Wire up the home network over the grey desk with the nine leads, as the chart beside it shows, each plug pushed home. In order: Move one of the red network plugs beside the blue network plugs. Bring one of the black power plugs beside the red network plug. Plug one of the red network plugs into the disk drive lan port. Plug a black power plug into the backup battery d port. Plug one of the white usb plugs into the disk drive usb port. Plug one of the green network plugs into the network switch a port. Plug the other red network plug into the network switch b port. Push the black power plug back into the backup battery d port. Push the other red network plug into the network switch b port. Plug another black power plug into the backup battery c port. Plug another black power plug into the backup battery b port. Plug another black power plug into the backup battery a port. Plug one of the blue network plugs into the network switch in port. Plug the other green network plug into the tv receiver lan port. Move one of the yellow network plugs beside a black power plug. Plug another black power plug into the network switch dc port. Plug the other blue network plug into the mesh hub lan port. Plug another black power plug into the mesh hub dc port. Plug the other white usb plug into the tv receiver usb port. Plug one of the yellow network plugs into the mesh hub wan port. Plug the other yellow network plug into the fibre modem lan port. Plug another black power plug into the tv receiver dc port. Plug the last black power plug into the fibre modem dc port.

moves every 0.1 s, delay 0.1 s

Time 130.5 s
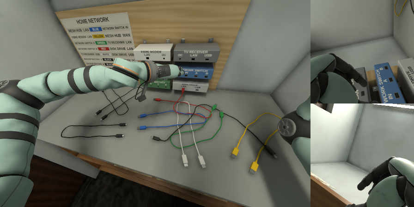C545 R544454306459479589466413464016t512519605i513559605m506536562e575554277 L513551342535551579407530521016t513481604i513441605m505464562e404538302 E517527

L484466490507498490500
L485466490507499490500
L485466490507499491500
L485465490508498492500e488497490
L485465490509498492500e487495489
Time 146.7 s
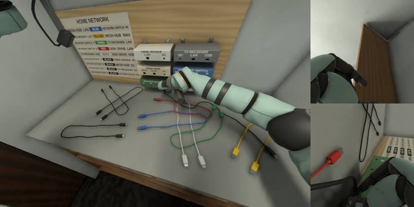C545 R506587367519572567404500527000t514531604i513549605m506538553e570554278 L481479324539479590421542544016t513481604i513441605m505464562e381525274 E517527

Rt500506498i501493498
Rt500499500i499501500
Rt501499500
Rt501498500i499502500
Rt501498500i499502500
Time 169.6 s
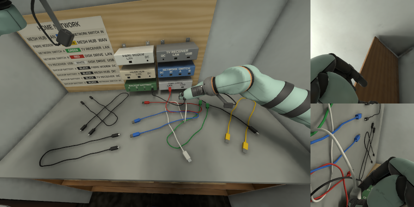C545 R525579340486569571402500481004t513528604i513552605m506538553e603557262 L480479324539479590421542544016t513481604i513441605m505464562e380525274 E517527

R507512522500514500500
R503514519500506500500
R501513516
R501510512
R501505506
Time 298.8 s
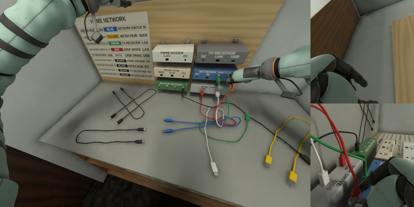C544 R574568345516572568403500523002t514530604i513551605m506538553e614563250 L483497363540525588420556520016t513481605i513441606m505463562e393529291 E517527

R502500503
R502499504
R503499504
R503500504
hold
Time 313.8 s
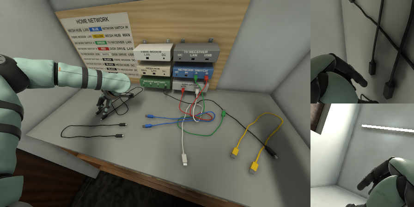C545 R533439301448464577470423444016t513520604i513560605m506536562e580541275 L424593337458575449577499436016t513481605i513441606m505463562e411521301 E517527

hold
hold
L500505498501499500500
L500511498501498500500
L501513498500498501500
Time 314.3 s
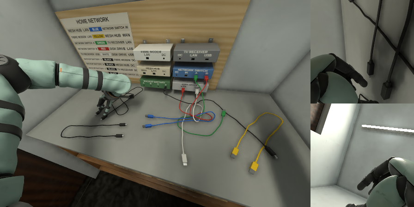C545 R533439301448464577470423444016t513520604i513560605m506536562e580541275 L424595337459576449578500437016t513481605i513441606m505463562e412521301 E517527

L501514498500498501500
L500512499
L500507499
L500503498
hold
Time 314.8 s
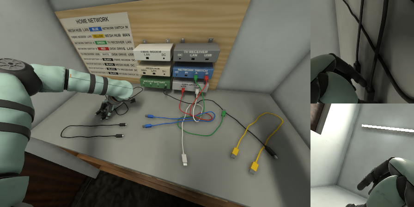C545 R533439301448464577470423444016t513520604i513560605m506536562e580541275 L424602336459575448579500439016t512481605i513441606m505463562e414525303 E517527

hold
Li500501499
Lt501496500i500505500
L500499498500500499500t501494500i500506500
L499499498
Lt501494500i501508500
Lt501494500i501508500
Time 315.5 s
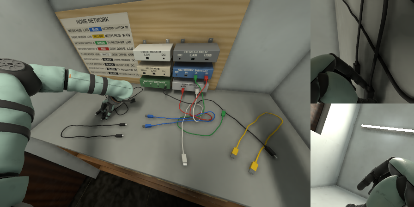C544 R533439301448464577470423444016t513520604i513560605m506536562e580541275 L424602336460575448579500439011t512476605i512443606m505463562e413525303 E517527

Lt500494499i501509499
Lt501494500i502511499
Lt500495500i501511499
L501499498t500499500i501509498
L503491499500500499500t501495498i502511497m500500499
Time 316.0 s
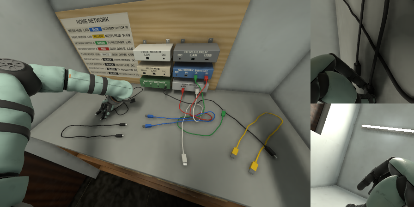C544 R533439301448464577470423444016t513520604i513560605m506536562e580541276 L424602337459575448579500438002t512470605i513448607m505463562e413525303 E517527

L505481500500501499500t502489496i502511496m500500497
L509474501500507500500i501507497
L513471502500513500500t501491497i500504498m500500497e499493497
L515475502500519500500m500500497e496497497
L516481502500524500500i501504498
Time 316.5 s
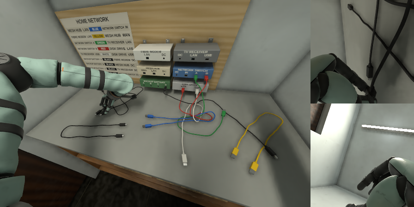C545 R533439300448463577470423444016t513520604i513560605m506536562e580541275 L428592338455576453572500430003t512473605i513454606m505463559e412521301 E517527

L517484503500526500500t502490497i501504498m500500498
L518485503501526500500i501504498
L518486502501526500500i501504498
L519488501500526500500t502488497i501505498m500500499
L521492501500526501500t502487496i501506497m500500498
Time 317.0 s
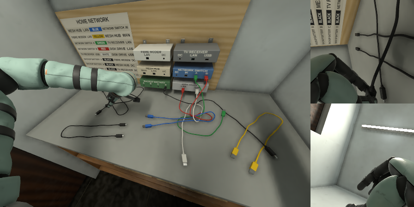C544 R533439301448464577470423444016t513520604i513560605m506536562e580541275 L437583341438576481530500405003t513474605i514454606m505463556e407520298 E517527

L522494501500526500500t502486496i501507497
L523496501500526500500i501508497m500499498
L523498501500526500500t501485495i501508496
L523498501500526500500
L523498501500527499500m500500499
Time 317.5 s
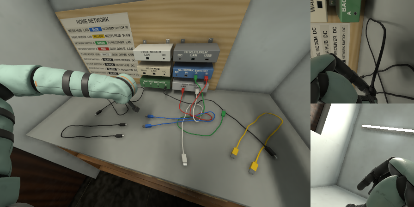C544 R533439301448464577470423444016t513520604i513560605m506536562e580541275 L449581343436575513480500402002t513473605i514453606m505462554e403524297 E517527

L523498501500527499500t501488496i502512496
L523498501500526499500
L522498501500526499500
L522498502500526500500
L522498502500527500500
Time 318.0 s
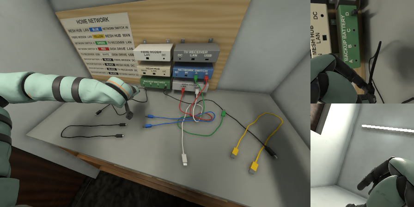C544 R533439301448464577470423444016t513520604i513560605m506536562e580541275 L462580345451575543434500424001t513470604i513451607m505462553e398527295 E517527

L522498502500527499500
L521498503500526499500e494501496
L521499504500526499500e497500498
L521499504499527499500
L519499505499527500500
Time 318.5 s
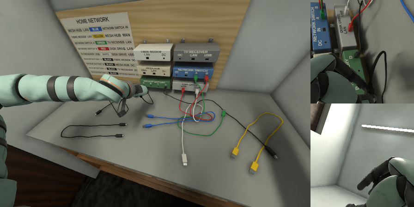C545 R533439301448464577470423444016t513520604i513560605m506536562e580541275 L476580348477575562406500466001t513470604i513451607m505462553e395528293 E517527

L519499506499527499500
L519500507499526499500
L518502510500524499500
R501499498 L517504513500520499500
L513508515501512499500
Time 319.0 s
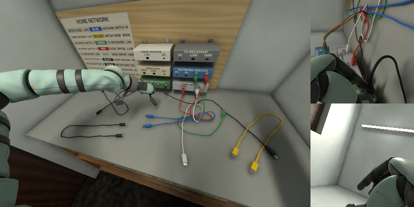C545 R533438301448464577470423444016t513520604i513560605m506536562e580541275 L487581352510576565401500516001t513470604i513451607m505462553e398528295 E517527

L509512516501505499500
L506511513
L503509510
L502504505t501490497i502511496
Lt500494498i501508497
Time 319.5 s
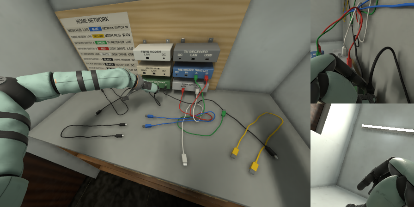C545 R533439300448464577470423444016t513520604i513560605m506536562e580541275 L492587360518575563404501527001t513470604i513451607m505462553e403535300 E517527

Lt500495499i500507498m500500501
Lt501494498m500501502
Li501507498
Lm500500502
hold
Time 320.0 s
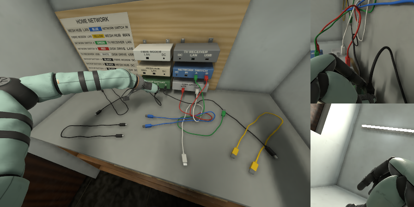C545 R533439300448464577470423444016t513520604i513560605m506536562e580541275 L492587361518575563404501527001t513471604i513450607m505463554e404535301 E517527

L501498501500501500500
L501498505501504501500
L502498507501505501500
L502498507501505500500t500493498e508509506
L502498507501504500500
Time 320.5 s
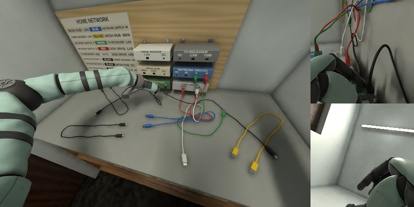C545 R533439301448464577470423444016t513520604i513560605m506536562e580541275 L492587363520575563405500531002t514471604i513450606m505463556e405538302 E517527

L502498506
L502498504
L502498502501500500500
L501499501
L501498501
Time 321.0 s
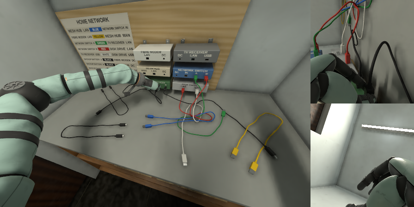C544 R533439301448464577470423444016t513520604i513560605m506536562e580541275 L494587367523574563406499535002t513471604i513450606m505463556e407540303 E517527

L501498501
L501498502
hold
hold
Lt500492498i501509497
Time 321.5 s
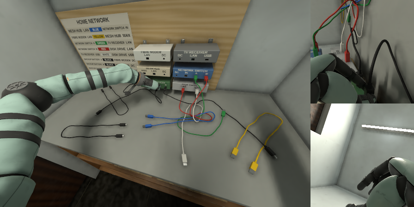C544 R533439301448464577470423444016t513520604i513560605m506536562e580541275 L494587368523574563406499535002t513470604i513450606m505463556e408540304 E517527

Lt500491498i502510497m500500499
Lt500490497i502511496m500500498
L501498500t501484494i503516494
L501498502t502478491i504523490
L502498502
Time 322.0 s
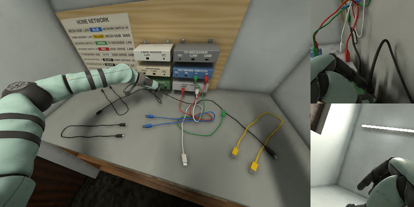C544 R533439301448464577470423444016t513520604i513560605m506536562e580541275 L494587369523574563406499535001t513470604i514451606m505462554e408540304 E517527

L502499503t502478491m500500499
L501499504t501479491
L501499504
L501499504
hold
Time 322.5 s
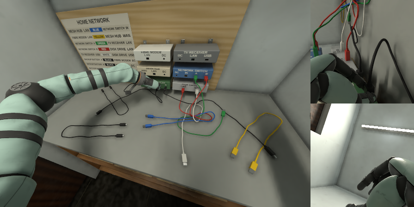C544 R533439301448463577470423444016t513520604i513560605m506536562e580541276 L494587370523574563406499535000t515469604i513451606m505462553e409541305 E517527

hold
L501500504t500478490i505525488
L501500505i505526488
L501500506
L501500506t499478490i505527487
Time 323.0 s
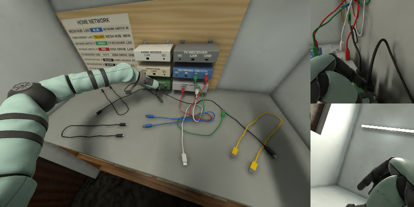C544 R533439301448463577470423444016t513520604i513560605m506536562e580542276 L494587370523574563406499535000t515468604i513450606m505462553e409542306 E517527

L501500507
L501501507
hold
hold
hold
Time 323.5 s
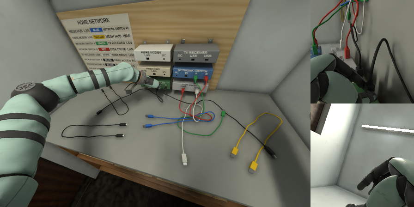C544 R533439301448463577470423444016t513520604i513560605m506536562e580542276 L495588372523574563406499535000t516468604i514450606m505462553e410543306 E517527

hold
L500500502
L500499499t497478490
L500499497
L499498496
hold
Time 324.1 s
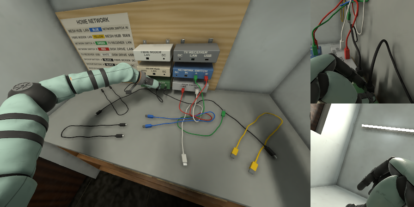C544 R533439301448464577470423444016t513520604i513560605m506536562e580541275 L494587370523574563406499535000t514468604i513450606m505463553e409542305 E517527

L500498497t499481492i504524489
Lt499488495i503517493
Lt499489496i502516494
Lt499490497i501513496
Lt500496499i500504499
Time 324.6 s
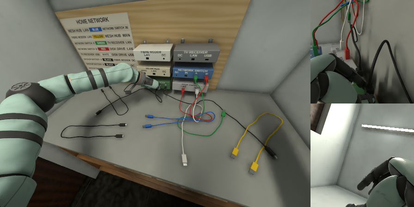C544 R533439301448464577470423444016t513520604i513560605m506536562e580541275 L494587370523574563406499535000t512470604i513451606m505463553e409541304 E517527

Lt501499500i501499500
Lt501500500i501499500
Lt500501500i500498500
Lt500502500
Lt500506499i499494499m500500502
Lt500510500i499492499m500502503
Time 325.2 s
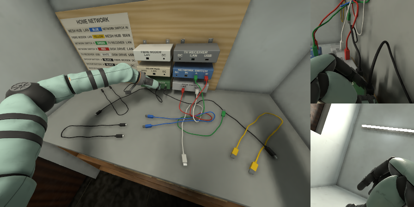C544 R533439301448464577470423444016t513520604i513560605m506536562e580541275 L494587370523574563406499535004t512472605i513447607m505463553e409541304 E517527

Lt500508500m500501506
Li500497499m500500503
Lm500500505
Lm500500504
L500497498t501500500
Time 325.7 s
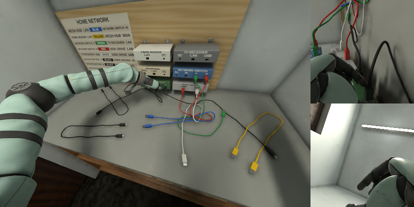C544 R533439301448464577470423444016t513520604i513560605m506536562e580541275 L494587370523574563406499535016t512480604i513440605m505464559e409541304 E517527

L499491495
L498484491
L496478483
L494477476e489482491
L494480477
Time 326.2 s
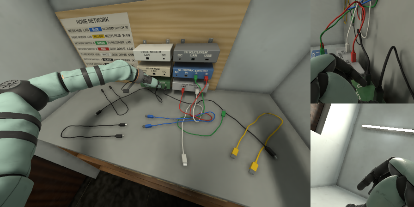C544 R533439301448464577470423444016t513520604i513560605m506536562e580541275 L493582366523574563406499534016t513481604i513440605m505464562e405537302 E517527

L496485483
L499492491
hold
hold
hold
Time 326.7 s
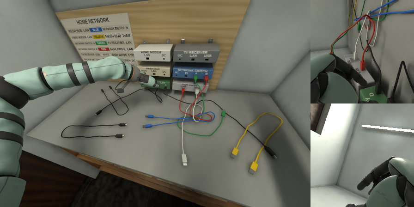C544 R533439301448464577470423444016t513520604i513560605m506536562e580541275 L491576359523574563406499535016t513480604i513440605m505464562e401532299 E517527

L500488497
L499477496
L499465494
L499455492
L498450487e501481494
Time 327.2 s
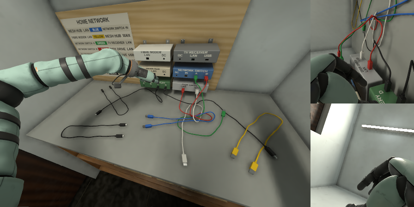C544 R533439301448464577470423444016t513520604i513560605m506536562e580541275 L491567358523574563406499535016t513480604i513440605m505464562e400529297 E517527

L496449482e497480490
L495453478e496484490
L494460477e495487490
L496470482
L498481487
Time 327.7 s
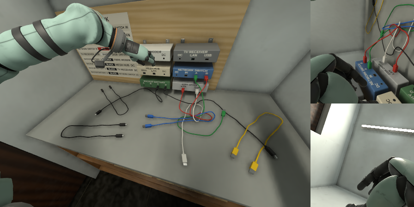C544 R533439301448464577470423444016t513520604i513560605m506536562e580541275 L488541348523574563406499534016t513480604i513440605m505464562e397519291 E517527

L499491493
hold
hold
hold
hold
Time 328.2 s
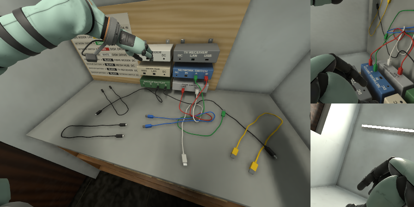C544 R533439301448464577470423444016t513520604i513560605m506536562e580541275 L487537345523574563406499535016t513480604i513440605m505464562e396518289 E517527

L500497500501500500500
L500496504503498498500
L500493509506496496500
L500490514509495494500
L499486518511494492500
L498481521514493490500e497509502
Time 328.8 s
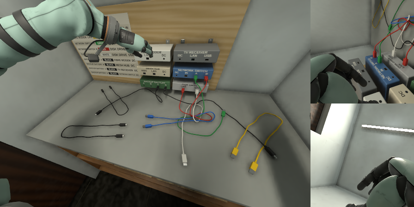C544 R533439301448464577470423444016t513520604i513560605m506536562e580541275 L487534350523567570405502530016t513480604i513440605m505464562e396518289 E517527

L497475522518493487500e496511502
L495470521521494485500e495510500
L493465518523495483500e494510499
L493462512524499482500
L492460503526503482500
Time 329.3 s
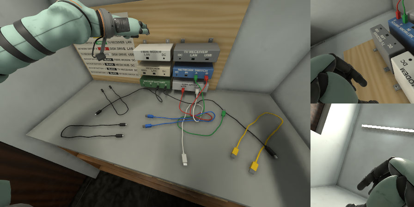C545 R533439301448464577470423444016t513520604i513560605m506536562e580541275 L485519363527533591404518522016t513480604i513440605m505464562e392523288 E517527

L491462493527507482500
L492467482527513485500e492511496
L494476472527518490500e492511496
L497490461524523496500e492510495
L498503454521527502500e492511495
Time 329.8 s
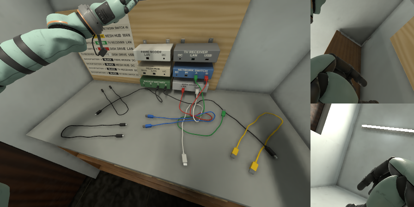C544 R533439301448464577470423444016t513520604i513560605m506536562e580541275 L481500357546478586418528551016t513480604i513440605m505464562e387528285 E517527

L498518450518529509500e494509496
L495532450514529516500e494509496
L490543452509529522500e494507495
L484551457504527527500e495505495
L479555463500523531500e497504497
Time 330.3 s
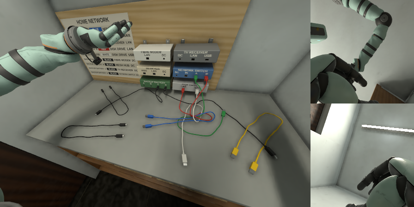C544 R533439301448464577470423444016t513520604i513560605m506536562e580541275 L479513330587473542455495589016t513480604i513440605m505464562e381532279 E517527

L474554470497519533500e497504497
L469550475494516533500e498505499
L467544479492512533500e499506501
L468536483492508531500e499504500
L470528486492505528500e499503500
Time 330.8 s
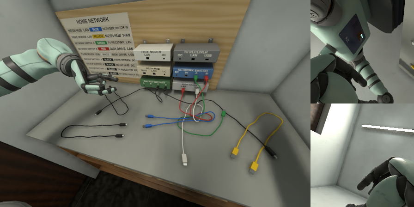C544 R533439301448464577470423444016t513520604i513560605m506536562e580541275 L463543314595531511493488599016t513480604i513440605m505464562e378533275 E517527

L474522489493503524500e500502501
L479516491494502519500e500502501
L485510493496501514500e500505502
L491504496498500509500
L496501497
